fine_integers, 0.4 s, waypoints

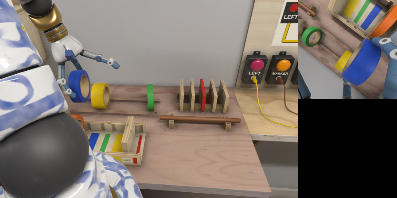R 453 109 183, 3 -33 -95, -5 94 -33, 142, tips 0 -112 126, 56 30 146, -57 31 146. Base. Camera -113 -163 527, 81 11 -58, 11 -99 -4
45318,10865,18265,-788,30799,-5164,14210,0,-11156,12612,5600,3037,14599,-5676,3087,14555,0,0,0

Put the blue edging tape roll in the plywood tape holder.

38761,6133,15798,-69,30902,-5176,12893,0,-11081,12660,3725,2741,14666,-3844,2811,14579,-11,69,1
